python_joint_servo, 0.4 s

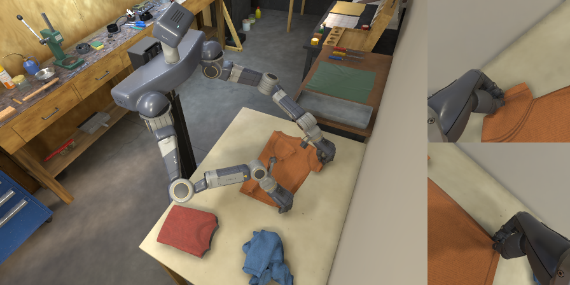R joints 35 59 -81 78 31 -62 47, 615 -148 816, 2 0 -100, 100 1 2, 0, tips 13 38 124, 22 49 125, 4 50 125, -12 47 121, -28 49 109. L joints 22 67 -79 53 43 -52 39, 697 154 816, 2 -1 -100, -100 0 -2, 0, tips 14 -40 125, 21 -52 126, 3 -50 125, -13 -47 122, -28 -48 109. Torso joints 543. Base. Camera 724 -708 1859, -41 53 -75, 85 51 -10
right.servo_j([0.605, 1.025, -1.422, 1.357, 0.540, -1.086, 0.815])
right.gripper.move(0.000)
right.move_thumb(0.013, 0.038, 0.124)
right.move_index(0.022, 0.049, 0.125)
right.move_middle(0.004, 0.050, 0.125)
right.move_ring(-0.012, 0.047, 0.121)
right.move_little(-0.028, 0.049, 0.109)
left.servo_j([0.391, 1.169, -1.387, 0.920, 0.748, -0.902, 0.673])
left.gripper.move(0.000)
left.move_thumb(0.014, -0.040, 0.125)
left.move_index(0.021, -0.052, 0.126)
left.move_middle(0.003, -0.050, 0.125)
left.move_ring(-0.013, -0.047, 0.122)
left.move_little(-0.028, -0.048, 0.109)
torso.move(0.543)
base.move(0.000, 0.000, 0.000)

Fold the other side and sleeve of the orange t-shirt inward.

right.servo_j([0.624, 1.009, -1.433, 1.391, 0.491, -1.085, 0.844])
right.move_thumb(0.021, 0.078, 0.102)
right.move_index(0.019, 0.026, 0.113)
right.move_middle(0.005, 0.039, 0.119)
left.servo_j([0.423, 1.170, -1.392, 0.995, 0.702, -0.933, 0.723])
left.move_thumb(0.021, -0.082, 0.100)
left.move_index(0.019, -0.027, 0.114)
left.move_middle(0.005, -0.039, 0.119)
left.move_ring(-0.013, -0.048, 0.122)
left.move_little(-0.028, -0.049, 0.109)
